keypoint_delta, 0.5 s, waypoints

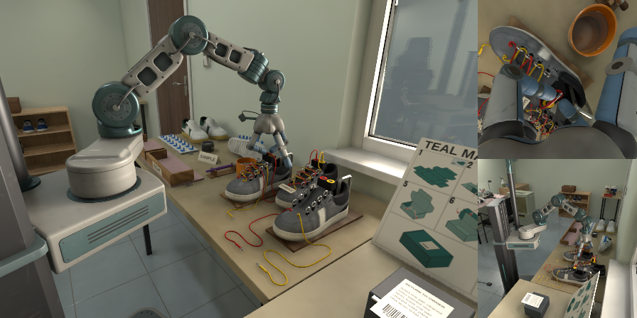R 103 332 907, 0 100 0, 90 0 44, 13, tips 0 -16 127, 123 0 139, 0 16 127, -124 0 139. Base. Camera 456, 0 35 94, 100 0 0

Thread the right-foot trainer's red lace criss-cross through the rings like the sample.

R509501482496500498504500502t500500500i500500500m500500500r499500500 B500500500
